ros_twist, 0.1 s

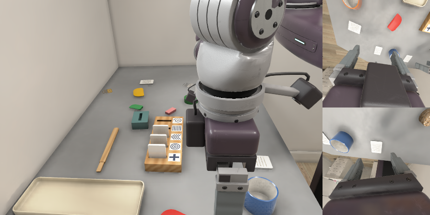R 262 89 118, -42 16 -89, 13 -96 -23, 80. L 359 399 230, 0 0 -100, 0 -100 0, 94. Base. Camera 402 628 484, 12 -86 -49, -99 -10 -6

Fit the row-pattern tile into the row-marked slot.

right_twist: {linear: {x: -0.076, y: 0.046, z: -0.128}, angular: {x: -0.55, y: -0.09, z: -0.40}}
right_gripper: {position: 0.080}
left_twist: {linear: {x: 0.000, y: 0.003, z: -0.001}, angular: {x: 0.00, y: 0.00, z: 0.00}}
left_gripper: {position: 0.094}
cmd_vel: {linear: {x: 0.000, y: 0.000}, angular: {z: 0.00}}
